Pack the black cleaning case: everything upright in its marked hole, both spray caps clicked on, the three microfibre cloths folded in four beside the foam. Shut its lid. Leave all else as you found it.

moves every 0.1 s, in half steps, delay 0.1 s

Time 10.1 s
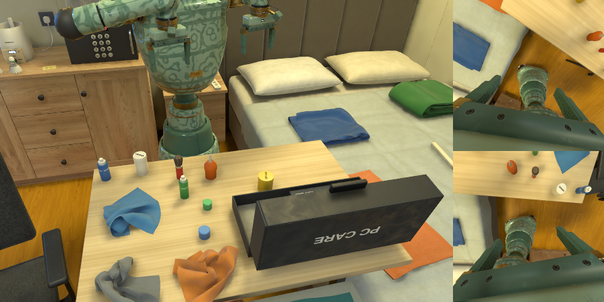C536 R453616533500600501413500451110e384575519 L529616570500600501413500451110e579566622

hold
B501499497
B505495489
R498500499 L498500499 B509490477
B513485466
B517480457
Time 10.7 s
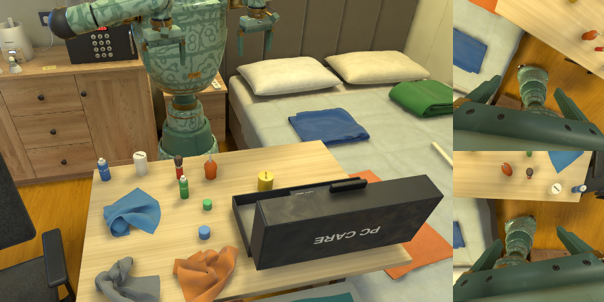C536 R447616530499600500411500455110e379575519 L525616563500600501411500455110e578566615

B520477451
B522475445
B523473441
B524473440
B523473441
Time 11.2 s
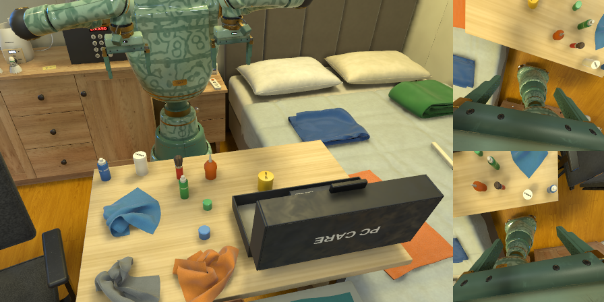C536 R418616516500600501403500474110e351575519 L501616533500600501403500474110e565566575

B522474443
B520477449
B517481457
L503498503 B513484466
B510489475
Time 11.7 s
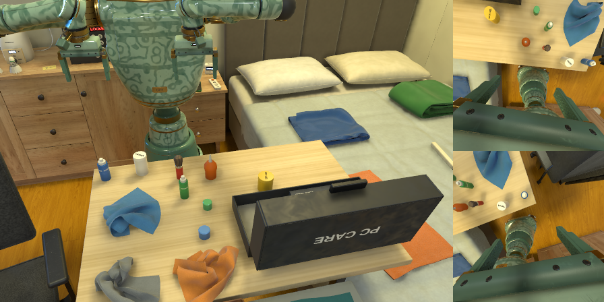C536 R387616509500600501400500494110e319575527 L472616508500600501400500495110e540566533

B506494487
hold
hold
hold
hold
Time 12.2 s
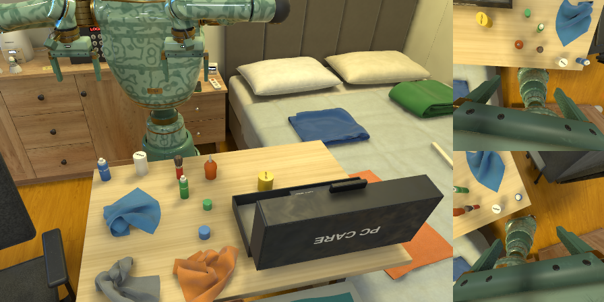C536 R384616508500600501400500496110e316575528 L469616506500600501400500497110e537566529

hold
hold
hold
hold
R500508500e498500499 L500508500e502502499
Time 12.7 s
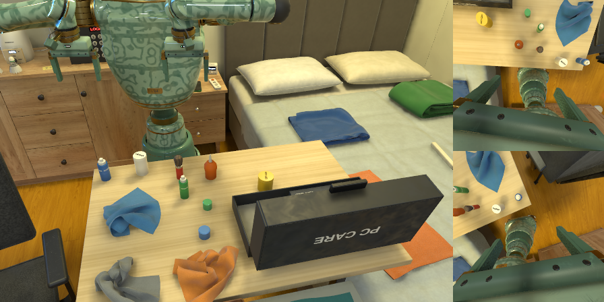C536 R384616508500600501400500496110e316575528 L469616506500600501400500497110e537566529

R500524500e498508499 L500524500e501514498
R500540500e496518499 L501540498e499526496
R501548498e495526496 L501548498e502532492
R500546500e496534493 L500546500502500501500e502538492
R500544500e497538491 L500544500e503542490
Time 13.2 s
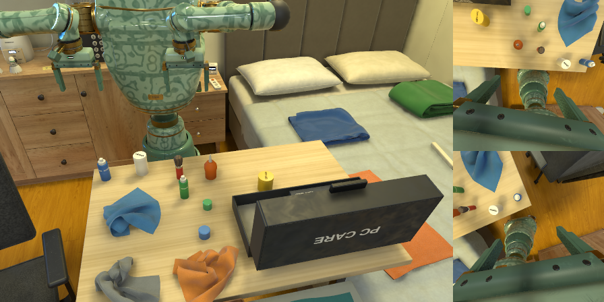C536 R384626508500600501400500496110e315579527 L469626506500600501400500497110e537571528

R500542500502500501500e497538491 L499542502e503542490
R499540502e497538491 L499540502e503540490
R499540502500500500500e496538493 L499538502e503538489
R499534502e496534493 L499534502e503534490
R499530502e497532491 L499530502e503534490
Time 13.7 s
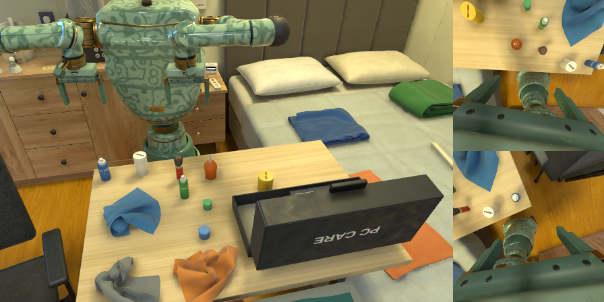C536 R384638508500600501400500497110e314590525 L469637506500600502400500497110e538583525

R501522502e498528491 L501522502498500499500e503528490
R501508502498500499500
hold
hold
L499502502
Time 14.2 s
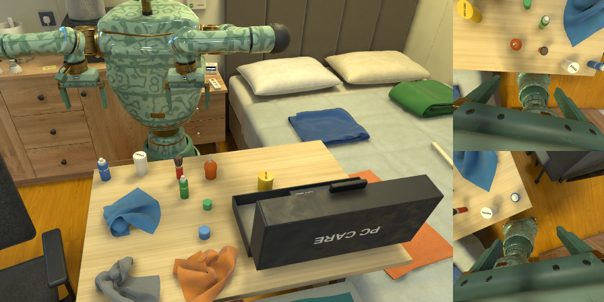C536 R384641509500600500400500496110e314595524 L469640506500600501400500497110e539588523

hold
R500502500500500500497
R501508496498498499500
R505516489496496501500
R511534478492494500489
